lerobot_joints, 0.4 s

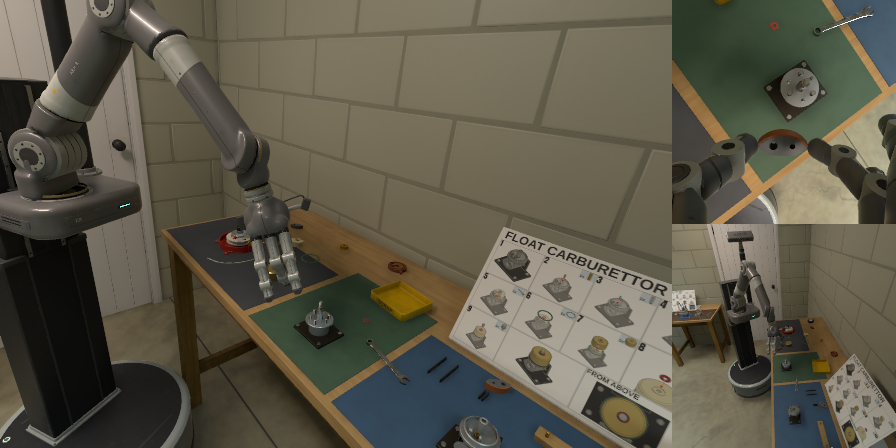R joints -21 30 -17 108 14 28 48, 674 77 1005, 35 5 -94, 40 -91 10, 49, tips 0 -39 176, 30 99 175, 0 34 178, -30 97 176. Torso joints 818. Base. Camera 1008 -567 1418, -30 88 -37, 93 35 8
{"j1.pos": -20.9, "j2.pos": 30.1, "j3.pos": -16.9, "j4.pos": 107.7, "j5.pos": 14.0, "j6.pos": 27.7, "j7.pos": 48.0, "grip.pos": 32, "thumb_x.pos": 0.0, "thumb_y.pos": -38.6, "thumb_z.pos": 175.9, "index_x.pos": 30.3, "index_y.pos": 99.2, "index_z.pos": 175.0, "middle_x.pos": 0.0, "middle_y.pos": 34.2, "middle_z.pos": 178.1, "ring_x.pos": -30.3, "ring_y.pos": 97.1, "ring_z.pos": 175.8, "t1.pos": 818.1, "forward.pos": 0.0, "left.pos": 0.0, "turn_left.pos": 0.0}

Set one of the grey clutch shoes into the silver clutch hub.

{"j1.pos": -20.9, "j2.pos": 29.9, "j3.pos": -17.0, "j4.pos": 107.8, "j5.pos": 14.0, "j6.pos": 27.6, "j7.pos": 48.1, "grip.pos": 23, "thumb_x.pos": 0.0, "thumb_y.pos": -32.1, "thumb_z.pos": 174.9, "index_x.pos": 30.3, "index_y.pos": 99.2, "index_z.pos": 175.0, "middle_x.pos": 0.0, "middle_y.pos": 24.7, "middle_z.pos": 176.1, "ring_x.pos": -30.3, "ring_y.pos": 97.4, "ring_z.pos": 175.7, "t1.pos": 818.1, "forward.pos": 5.8, "left.pos": -0.1, "turn_left.pos": -1.2}
